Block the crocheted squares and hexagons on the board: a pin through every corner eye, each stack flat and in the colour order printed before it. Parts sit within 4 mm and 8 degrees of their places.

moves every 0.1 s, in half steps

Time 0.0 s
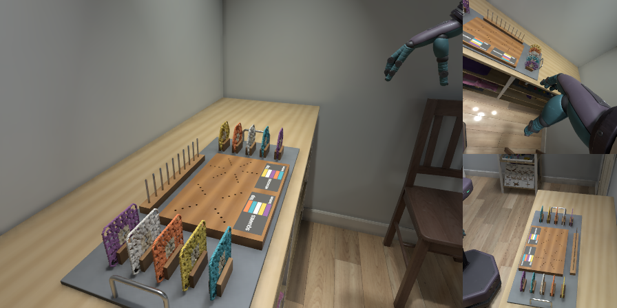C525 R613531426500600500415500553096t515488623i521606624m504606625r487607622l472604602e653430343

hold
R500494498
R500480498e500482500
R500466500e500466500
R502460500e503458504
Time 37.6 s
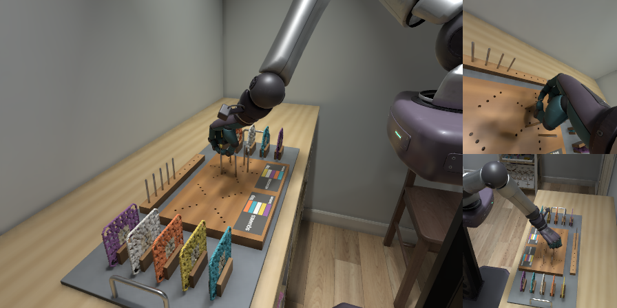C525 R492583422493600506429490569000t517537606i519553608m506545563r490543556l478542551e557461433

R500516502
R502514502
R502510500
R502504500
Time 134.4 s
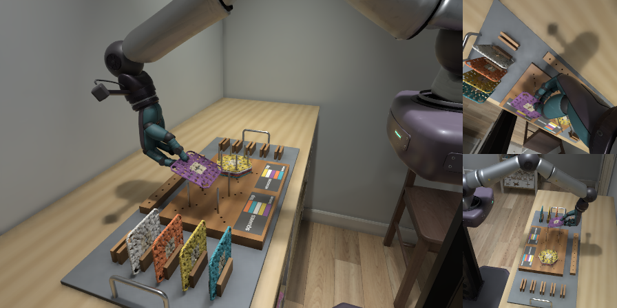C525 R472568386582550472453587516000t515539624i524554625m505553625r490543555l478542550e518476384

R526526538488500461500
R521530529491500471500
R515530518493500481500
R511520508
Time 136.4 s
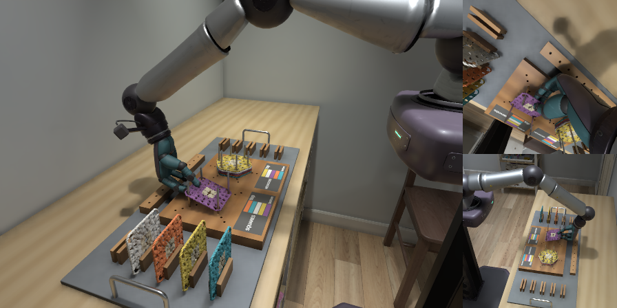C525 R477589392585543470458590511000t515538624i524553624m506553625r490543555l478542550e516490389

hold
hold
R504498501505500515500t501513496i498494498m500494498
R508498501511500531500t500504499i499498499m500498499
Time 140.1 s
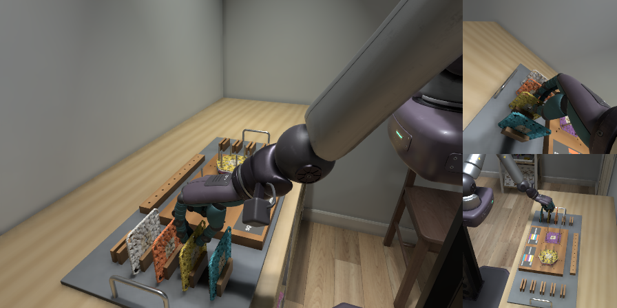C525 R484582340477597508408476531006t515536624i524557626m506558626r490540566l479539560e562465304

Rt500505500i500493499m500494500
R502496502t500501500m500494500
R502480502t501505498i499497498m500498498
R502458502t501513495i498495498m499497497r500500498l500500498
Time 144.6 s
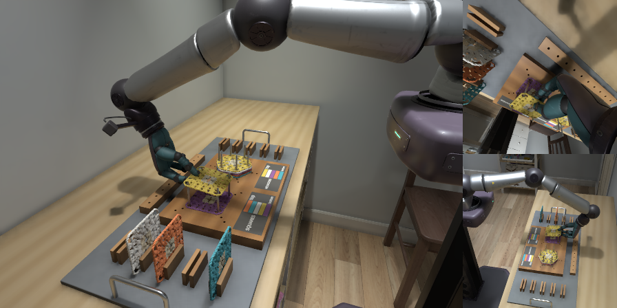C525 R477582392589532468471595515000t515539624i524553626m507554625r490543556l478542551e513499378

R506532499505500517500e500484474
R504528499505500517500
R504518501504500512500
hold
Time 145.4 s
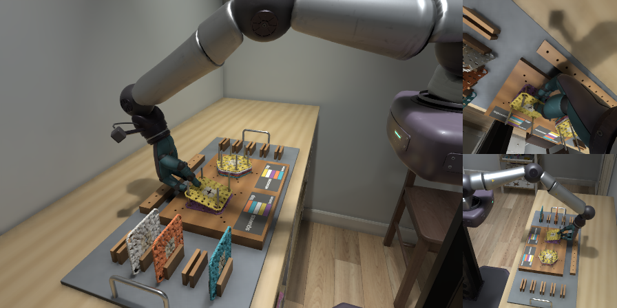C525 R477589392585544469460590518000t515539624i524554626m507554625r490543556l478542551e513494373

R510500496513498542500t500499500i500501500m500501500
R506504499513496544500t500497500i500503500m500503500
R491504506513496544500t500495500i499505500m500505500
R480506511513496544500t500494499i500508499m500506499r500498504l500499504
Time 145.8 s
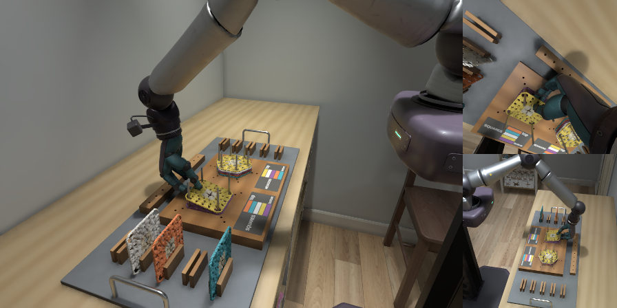C525 R477590392571566475438575524007t515535624i524557626m507558625r490543556l478542551e517479365

R489504506513498544500t500496500i500505500m500504500r500499504l500499503
R508504499513498542500t500499500i500502500r500498506l501498506
R519502495509498533500m499500500r500500504l501499503
R516498497505498521500r500500503l500500503
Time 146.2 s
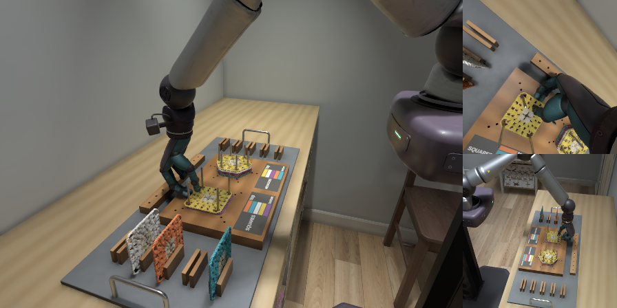C525 R475592392554582481422557528015t515532624i524562626m507562625r490541562l478540556e521469363

R501482504504500512500r500500502l500500502
R487460508504500512500r500500502l501499502
R487428506507500519500r500500502l501500501e534444486
R494406499511500531500l501500501e554418481
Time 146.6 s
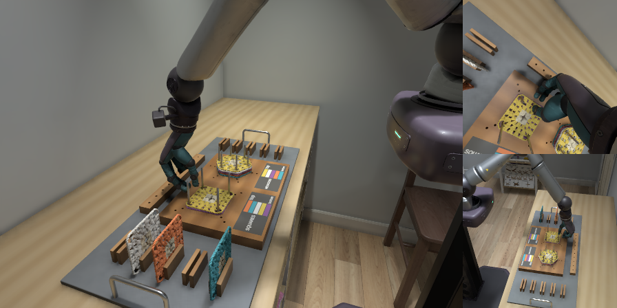C525 R474586393544588485417547529015t515532624i524562626m506562625r490541565l479539559e525462362

R497408478516500538500r500499501l500500501
R494426452522498539500
R485456419526498536500
R477480394526498536500
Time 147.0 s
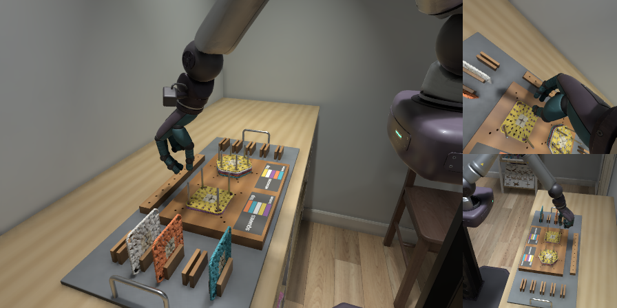C525 R472574388525597495409526532014t515532624i524562626m506562625r490540566l478539560e536449353

R474494379518498540500
R476500376511498543500
R477498380505498546500
R477502384501498544500
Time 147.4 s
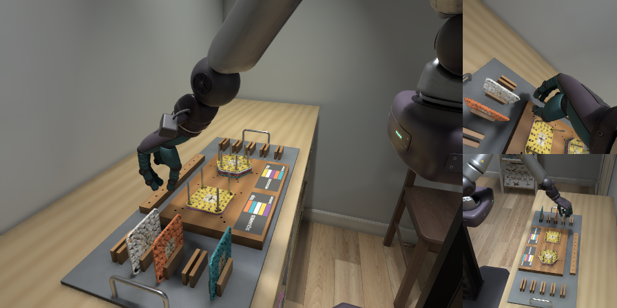C525 R465573365498600506406496533014t515532624i524562626m506562625r490540566l478539560e542450337

R480516400502498538500
R485534421503498530500
R490546453503500518500
R496548476
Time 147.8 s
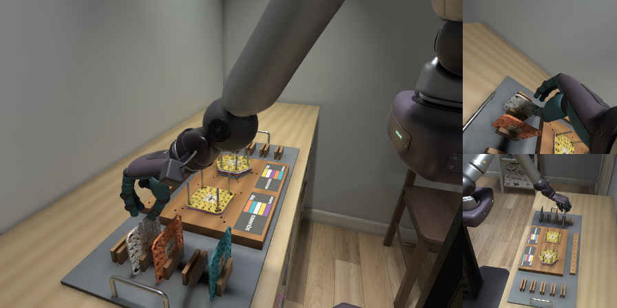C525 R461577350478597508408477532014t515532624i524562626m506562625r490540566l478539560e541457330

R499532494
R502516500500500502500
R502502502
hold
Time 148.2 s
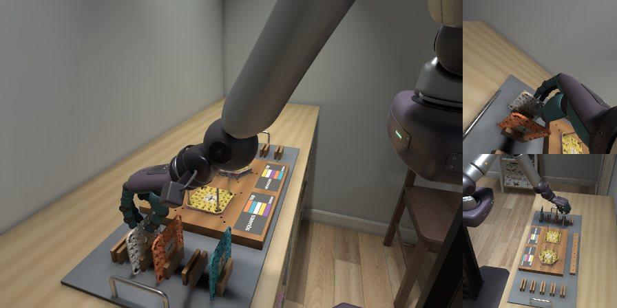C525 R460582349477597509408475532014t515532624i524562626m506562625r490540566l478539560e539461328

hold
Rt500504500i500494499m500496500
hold
Rt500504500i500495500m500496500
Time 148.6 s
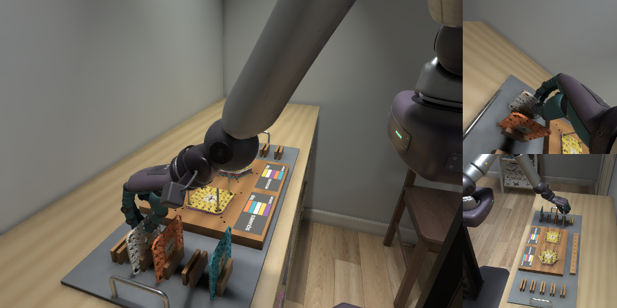C525 R460582349477597509408475532008t515535624i524557625m506559625r490540566l478539560e539461328

Rt500504500i500496500m500496500
Rt500504500i500496500m500496500
Rt500501500i500498500m500496500
Rt500502500m500500499
Rt501508497i499496498m500498498r500500499l501500499
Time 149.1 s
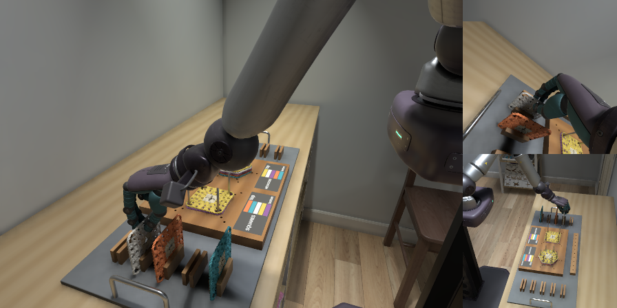C525 R460582349477597508408475532003t515537625i524554626m506555625r490540566l478539560e539461328

Rt501515494i498493497m500495497r500500497l501500497
Rt502518493i498492497m499493497
R502494502t502516494m499493497r500500497l501500497
R502476502i498491497r500500497
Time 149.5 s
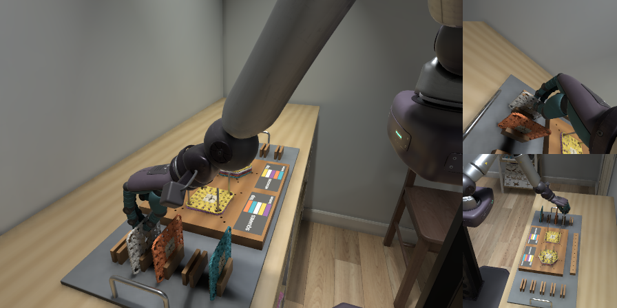C525 R460581349477597508408475532000t515539624i524554625m506555625r490540562l479539556e539461328

R502456502l501500498
R502432502r500500497l500500498
R502414502
R502394502r500501497l500500498
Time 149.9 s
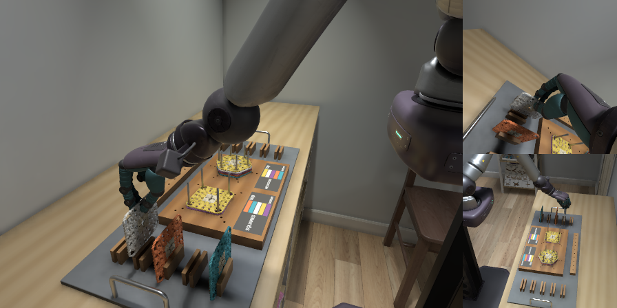C525 R460572349477597508408475532000t515539624i524554626m506555625r490540559l479539554e545454328

R505386505500500498500
R506404515496500486500
R508432525492500477500r500501499l500501499
R507466533489500467500
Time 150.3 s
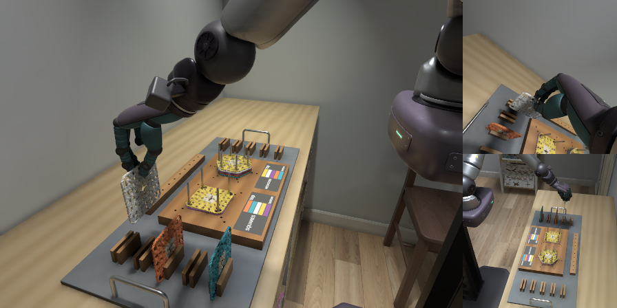C525 R461554352486599505407485532000t515539624i524554626m506555625r490541557l479540552e557448322

R510492539486500462500
R514512546485500458500r499501499l500501499
R514518552485500456500
R514520552487500456500
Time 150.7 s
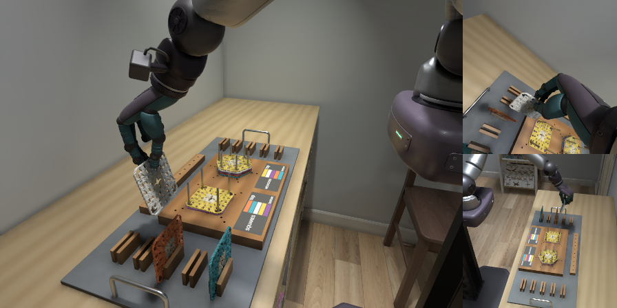C525 R464556359511599496406512532000t515539624i524554626m506555625r490542556l478541551e553454318

R514520548487500458500
R514520546485500458500
R514522546485500458500
R514520548485500456500
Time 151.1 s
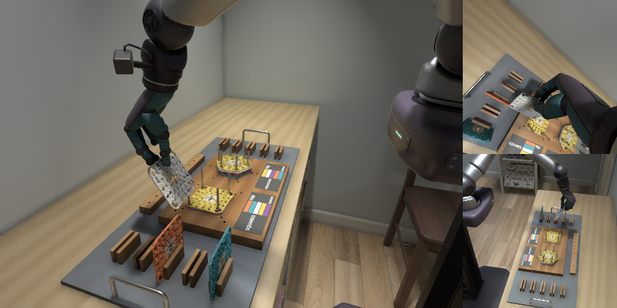C525 R467560367537592488413539530000t515539624i524554626m506555625r490542556l478541551e542459326

R514522548485500456500
R514522548485500458500
R514522548485500458500e435556561
R515524546485500458500
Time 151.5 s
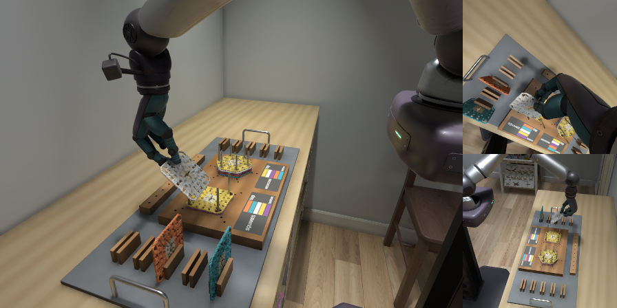C525 R470563375560578480427563525000t515539624i524554626m506555625r490542556l478541551e530466337

R515524546485500456500
R515524546485500458500
R515524546485502458500
R515524546485502458500
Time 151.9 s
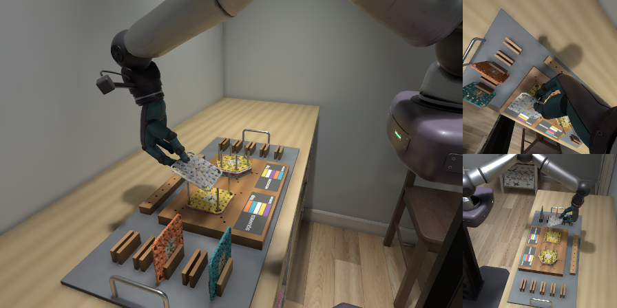C525 R473567382578557473446582519000t515539624i524554626m506555625r490542556l478541551e520478350

R515524546485500458500
R515526546485500458500
R515526542485500460500
R513530532489500469500
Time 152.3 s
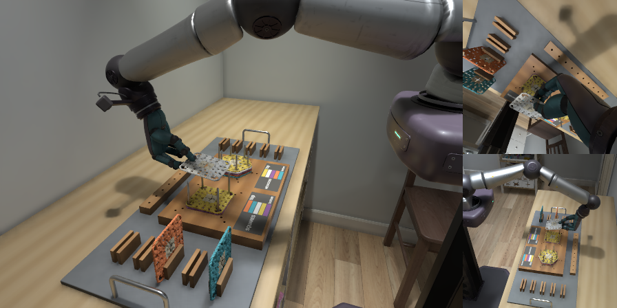C525 R476571390589533469469594511000t515539624i524554626m506555625r490542556l478541551e513494367

R512530522493500479500
R508522511
hold
hold
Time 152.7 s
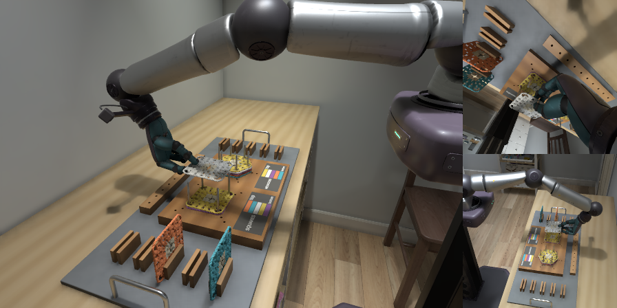C525 R477574392591526469475597509000t515539624i524554626m506555625r490542556l478541551e513502374

hold
R504510501505502507500t501515495i498491496r500501499l500501500
R504520499508504511500
R504524499508504511500
R504526499
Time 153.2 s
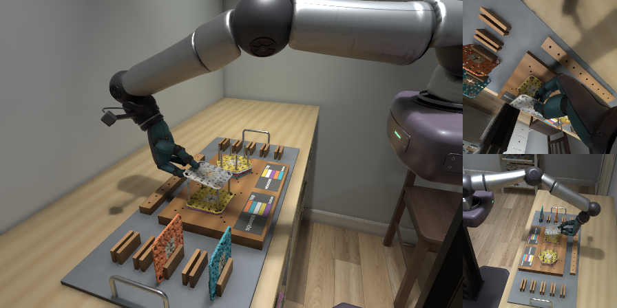C525 R477577392589531468471595512000t514538624i524552625m506554625r490543556l478542551e513500371

R502526502e498524498
R502528502500500502500
R502530502501500506500
R504532499504500510500t503516494i498493497
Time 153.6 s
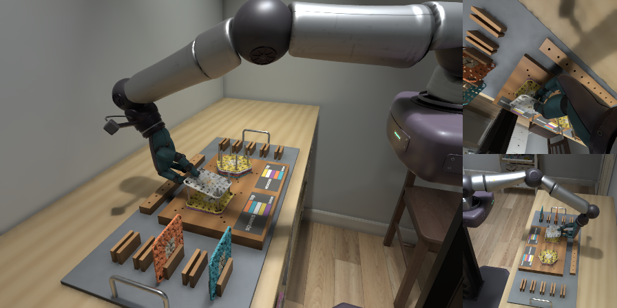C525 R477582392589533468470594513000t514538624i524552625m506554625r490543556l478542551e512503370

R504530499504500514500
R504526499504500514500
R504516501
hold
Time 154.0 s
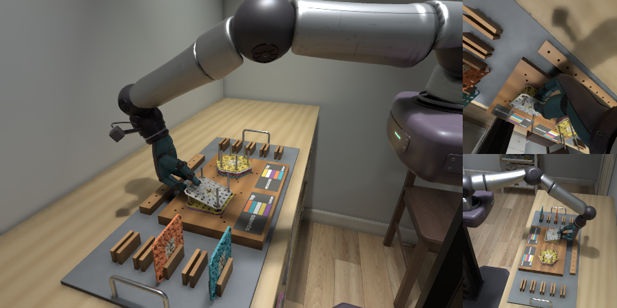C525 R477588392586540469463592516000t514538624i523553625m506554625r490543556l478542551e513502367

hold
hold
hold
R504500499505498515500t502512496i499494498m500496499
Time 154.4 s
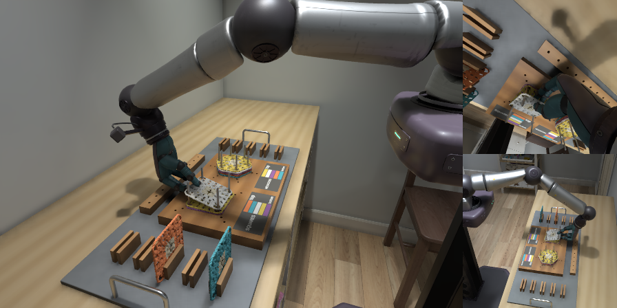C525 R477588392586540469463591516000t515538624i523553625m506554625r490543556l478542551e513502367

R508500499509498531500t501504498i500498499m500498499
R508496499513498542500t500499500i500501500m500501500
R506496501515498544500t500497500i500503500m500503500
R491500506515498544500t500495500i500504500m500505500e520446446
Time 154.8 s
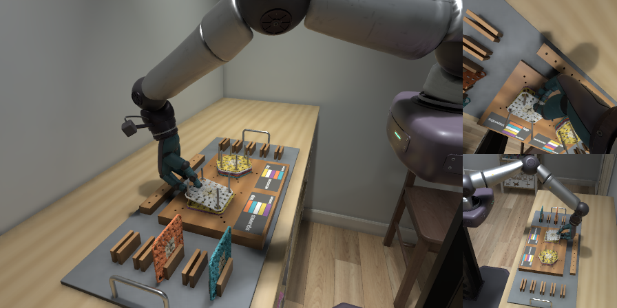C525 R477589392578557472447582520004t515537624i524555625m506556625r490543556l478542551e515490357

R479506509515498544500t500495500i500506500m500505500r500498504l501498503e517460457
R489506506513498544500m500503500r500499504l500499503e522456458
R508504499513498542500t500499500r500498507l500499504
R519502495512498535500
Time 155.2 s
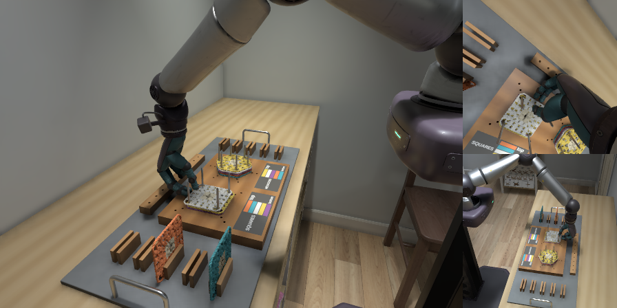C525 R474591393557580480425561526014t515532624i524561625m506561625r490541560l478541554e519481349

R517496495508498523500r500500504
R500480502505500515500r500500502l501498503
R487458508504500512500r500500502
R487428506507500521500l501499503
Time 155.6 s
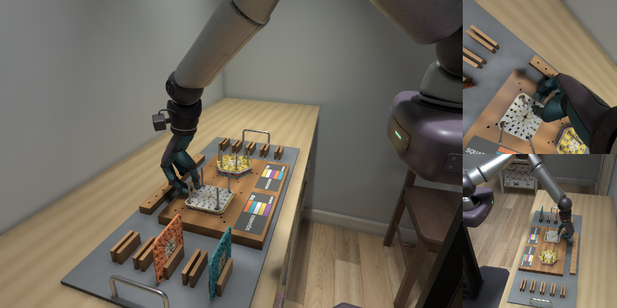C525 R475589393547587484418550528014t515532624i524562625m506561625r490540565l478539558e522474347

R498408498511500531500r500500501e551416476
R514412471518500538500
R529432443526498536500
R542462410533498529500
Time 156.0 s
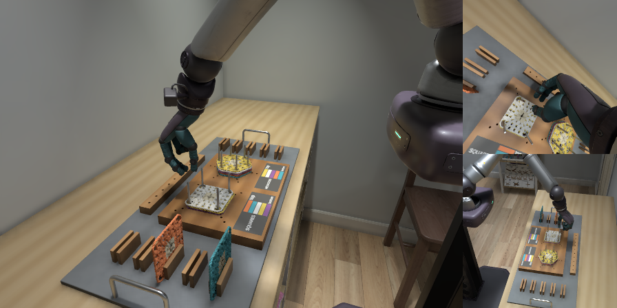C525 R475574389528596493410529532014t515532624i524562625m506561625r490540566l479539559e534459340

R549482391537496527500
R554494380530496526500
R556500384521496527500
R550502407510496525500
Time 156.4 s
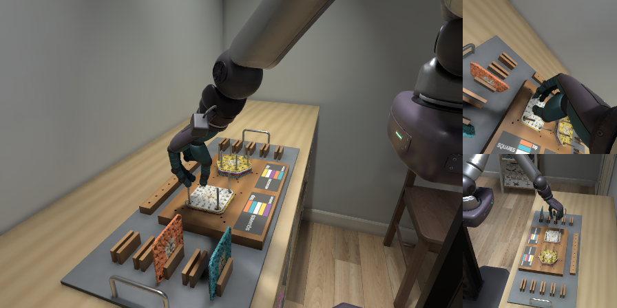C525 R481572371514598511406510534014t515532624i524562625m506561625r490540566l479539559e551452323

R540500431502498522500
R528496447495498521500
R524498448493498519500
R532500432491498522500
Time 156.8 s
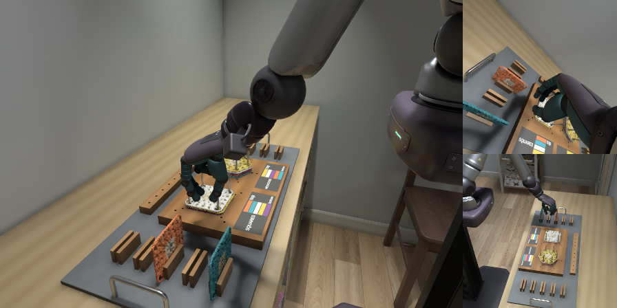C525 R488573357499599512406495533014t515532624i524562625m506561625r490540566l479539559e552442336

R542500410491498530500
R547508401491498532500
R543524412496498527500
R531540438499498518500
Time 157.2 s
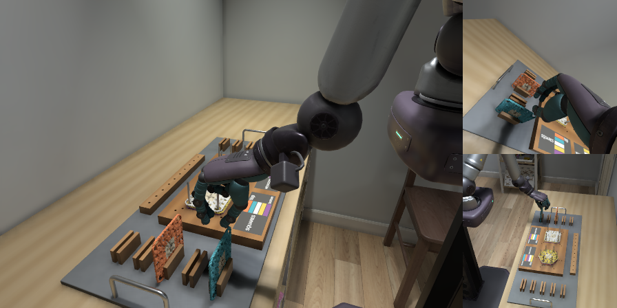C525 R494574341481598508407480532014t515532624i524562625m506561625r490540566l479539559e553444331

R517550467502500510500
R508542489
R504524499
hold
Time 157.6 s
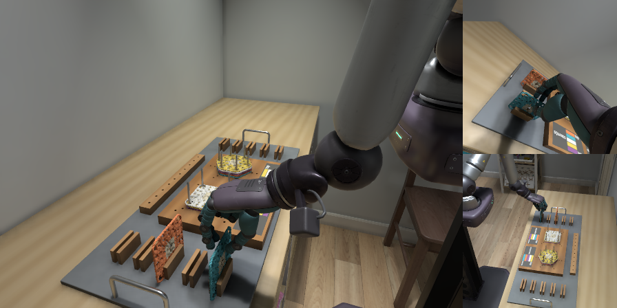C525 R496582336477597509408476532014t515532624i524562625m506561625r490540566l479539559e550452325

hold
hold
Rt500504500i500495500m500496500
hold
Rt500504500i500494500m500495500
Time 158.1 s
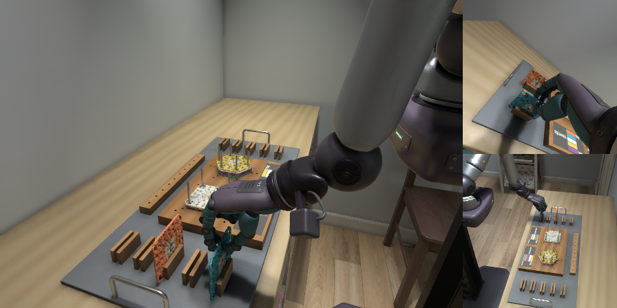C525 R496582336477597509408476532008t515535624i524558626m506558625r490540566l479539559e550452325

Rt500504500i500494500m500495500
Rt500504500i500494500m500495500
Rt500499500i499496499m500498500
R502500502t501506498i498496498m500498498
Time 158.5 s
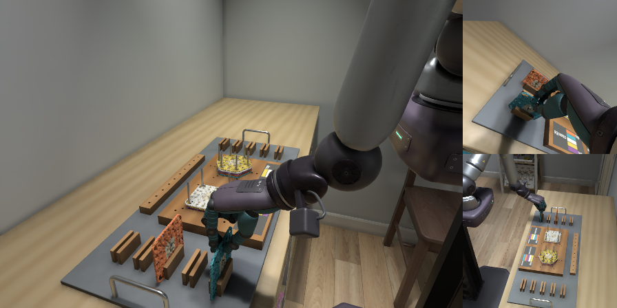C525 R496582336477597509408476532003t515536625i525553626m506554626r490540566l479539559e550452325

Rt502513495i498494497m500496497r500500497l500501498
Rt502519493i498493497m500494496l501500497
Rt502517494i498492497r500500497l501501497
R502488502m499493497r500500497l501501497
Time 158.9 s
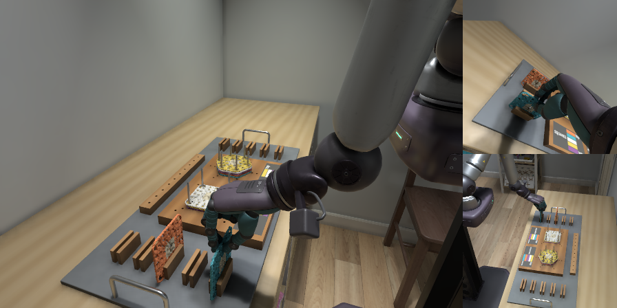C525 R496582336477597509408476532000t515538624i524553626m507554624r490540563l479539557e549452325

R502468502
R502444502r500500497l500500498
R502424502
R502404502r500501497l500500498
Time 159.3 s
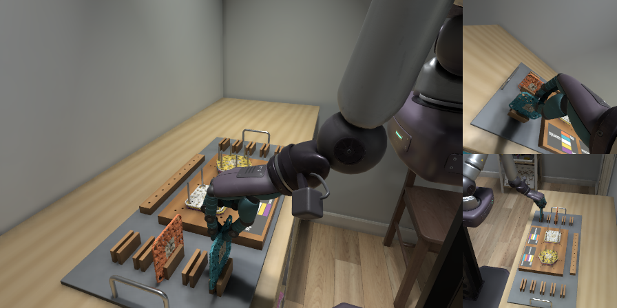C525 R496576336477597509408476532000t515538624i524553626m506554625r490540560l479540554e555445328

R502386502
R500390510495500495500
R492414528487500484500r500501498l500501499
R485450543478498475500
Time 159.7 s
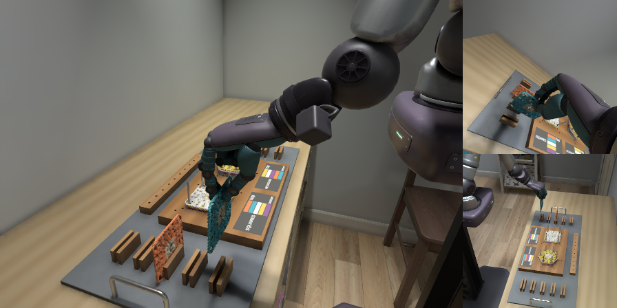C525 R496557337479598507408478532000t515538624i524553626m506554625r490541558l479540552e568431341

R480482552471498472500
R478504552467496473500r500501499l500501499
R480514552465496473500
R482516553465494473500
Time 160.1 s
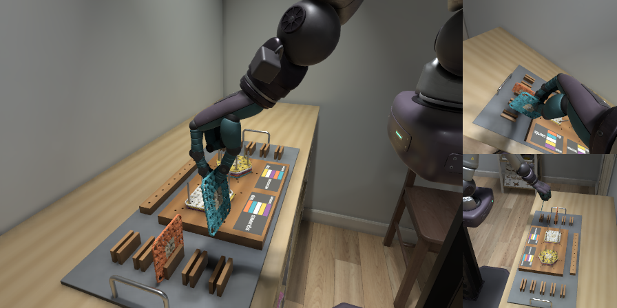C525 R493554345495599489405499533000t515538624i524553626m506554625r490542556l478542551e566428352

R485518555465492473500
R483518555467492471500e444516568
R479518556471490468500
R479520556478490463500
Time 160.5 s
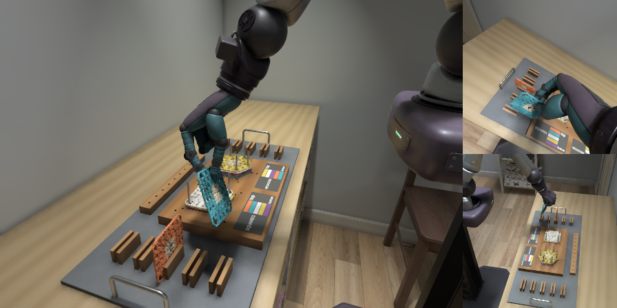C525 R489558355516593467406525525000t515538624i524553626m506554625r490543556l478542551e557430363

R479520556485488460500
R480520554495490458500
R480518552503490457500
R481518548507492458500
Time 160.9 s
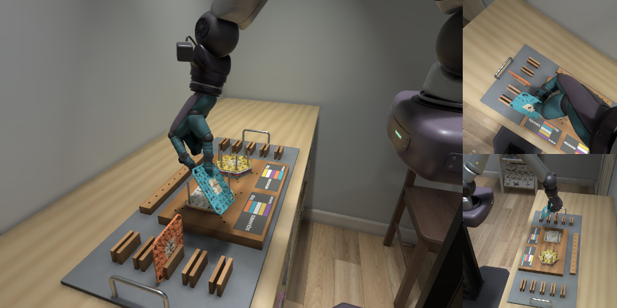C525 R486561364541584464414549517000t515538624i524553626m506554625r490543556l478542551e545439361

R481518546511492458500
R483518545511494458500
R483520545513496457500
R482520550509498456500
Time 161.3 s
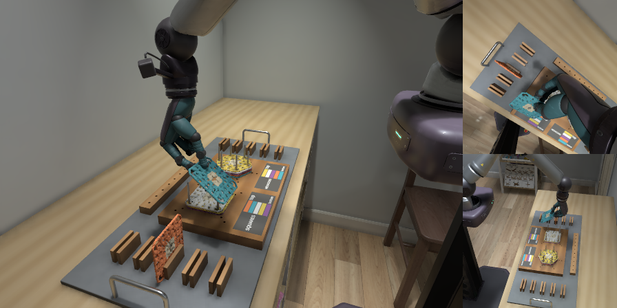C525 R483564373563572471430569518000t515538624i524553626m506554625r490543556l478542551e533451358

R480522550505498457500t501515495
R480524554497498456500
R481526556491498457500
R481526558487500458500
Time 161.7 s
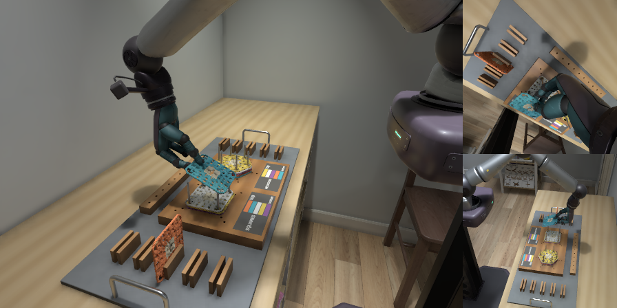C525 R480568382581552472451585517000t514538624i524553626m506554625r490543556l478542551e521469365

R481524558487500458500
R486528549488500461500
R490532538489500471500
R496528523493500483500
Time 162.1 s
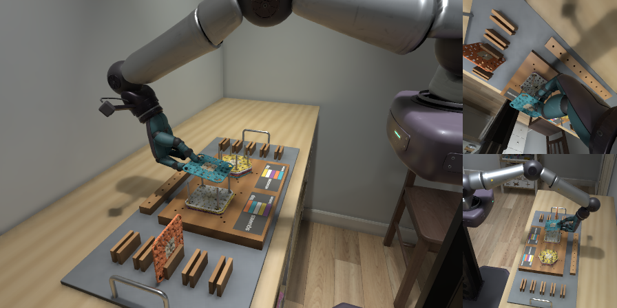C525 R477573391590530469472595510000t514538624i524553626m506554625r490543556l478542551e514492378

hold
R503504504
hold
hold
